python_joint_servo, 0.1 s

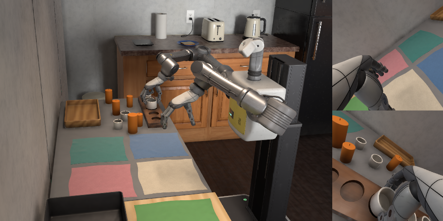R joints 13 98 -4 123 -104 66 -133, 482 -393 71, 0 0 -100, 100 -10 0, 55, tips 13 15 134, 26 85 135, 7 87 136, -11 47 60. L joints 90 89 -56 122 -91 83 -124, 493 259 224, 0 0 -100, -100 0 0, 104, tips 9 10 133, 25 -112 135, 7 -113 135, -11 -113 131. Torso joints 534. Base. Camera 862 1627 853, -21 -90 -38, -98 22 3
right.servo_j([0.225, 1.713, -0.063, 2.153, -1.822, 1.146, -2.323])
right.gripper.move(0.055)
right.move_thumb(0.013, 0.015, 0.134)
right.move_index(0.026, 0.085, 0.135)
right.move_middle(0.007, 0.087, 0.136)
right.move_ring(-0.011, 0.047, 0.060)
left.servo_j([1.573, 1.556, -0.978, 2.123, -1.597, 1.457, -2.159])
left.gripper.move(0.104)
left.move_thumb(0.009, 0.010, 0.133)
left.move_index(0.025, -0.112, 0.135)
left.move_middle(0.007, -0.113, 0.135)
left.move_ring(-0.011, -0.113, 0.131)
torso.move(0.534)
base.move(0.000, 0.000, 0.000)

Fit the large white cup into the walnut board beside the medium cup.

right.servo_j([0.224, 1.705, -0.071, 2.155, -1.834, 1.143, -2.319])
right.gripper.move(0.040)
right.move_thumb(0.012, 0.030, 0.132)
right.move_index(0.025, 0.078, 0.135)
right.move_middle(0.007, 0.079, 0.134)
